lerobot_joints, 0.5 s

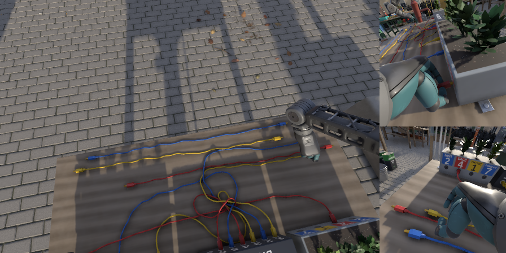R joints 53 66 -90 84 74 -97 -147, 337 -540 48, -1 -39 -92, -100 3 -1, 15, tips 17 26 106, 17 68 108, 6 43 74, -10 40 66. L joints 30 97 -100 112 135 -40 -110, 88 398 30, -34 -6 -94, -14 99 -1, 3, tips 17 -34 106, 18 -59 109, 7 -45 63, -10 -43 56. Torso joints 453. Base. Camera 219 -11 794, 39 -8 -92, -19 -98 0
{"right_j1.pos": 52.9, "right_j2.pos": 66.1, "right_j3.pos": -90.4, "right_j4.pos": 84.1, "right_j5.pos": 74.5, "right_j6.pos": -97.0, "right_j7.pos": -147.2, "right_grip.pos": 15, "right_thumb_x.pos": 16.6, "right_thumb_y.pos": 26.0, "right_thumb_z.pos": 106.2, "right_index_x.pos": 17.2, "right_index_y.pos": 67.5, "right_index_z.pos": 107.5, "right_middle_x.pos": 6.1, "right_middle_y.pos": 43.5, "right_middle_z.pos": 74.0, "right_ring_x.pos": -9.8, "right_ring_y.pos": 40.1, "right_ring_z.pos": 65.6, "left_j1.pos": 29.6, "left_j2.pos": 97.1, "left_j3.pos": -99.5, "left_j4.pos": 111.7, "left_j5.pos": 135.4, "left_j6.pos": -39.7, "left_j7.pos": -110.4, "left_grip.pos": 3, "left_thumb_x.pos": 16.8, "left_thumb_y.pos": -34.4, "left_thumb_z.pos": 106.0, "left_index_x.pos": 18.1, "left_index_y.pos": -58.9, "left_index_z.pos": 108.8, "left_middle_x.pos": 6.7, "left_middle_y.pos": -45.1, "left_middle_z.pos": 63.2, "left_ring_x.pos": -9.9, "left_ring_y.pos": -42.9, "left_ring_z.pos": 56.2, "t1.pos": 453.1, "forward.pos": 0.0, "left.pos": 0.0, "turn_left.pos": 0.0}

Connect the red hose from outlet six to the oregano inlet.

{"right_j1.pos": 52.7, "right_j2.pos": 66.4, "right_j3.pos": -90.5, "right_j4.pos": 84.6, "right_j5.pos": 74.5, "right_j6.pos": -96.8, "right_j7.pos": -147.0, "right_grip.pos": 15, "right_thumb_x.pos": 16.0, "right_thumb_y.pos": 26.0, "right_thumb_z.pos": 106.6, "right_index_x.pos": 17.1, "right_index_y.pos": 67.2, "right_index_z.pos": 107.4, "right_middle_x.pos": 6.1, "right_middle_y.pos": 43.5, "right_middle_z.pos": 73.8, "right_ring_x.pos": -9.9, "right_ring_y.pos": 40.1, "right_ring_z.pos": 65.7, "left_j1.pos": 28.5, "left_j2.pos": 98.6, "left_j3.pos": -102.9, "left_j4.pos": 111.7, "left_j5.pos": 141.5, "left_j6.pos": -37.9, "left_j7.pos": -114.5, "left_grip.pos": 0, "left_thumb_x.pos": 21.1, "left_thumb_y.pos": -59.9, "left_thumb_z.pos": 88.5, "left_index_x.pos": 25.2, "left_index_y.pos": -32.4, "left_index_z.pos": 88.3, "left_middle_x.pos": 6.7, "left_middle_y.pos": -45.1, "left_middle_z.pos": 62.2, "left_ring_x.pos": -9.9, "left_ring_y.pos": -42.1, "left_ring_z.pos": 55.9, "t1.pos": 453.1, "forward.pos": 0.2, "left.pos": 0.0, "turn_left.pos": 0.0}
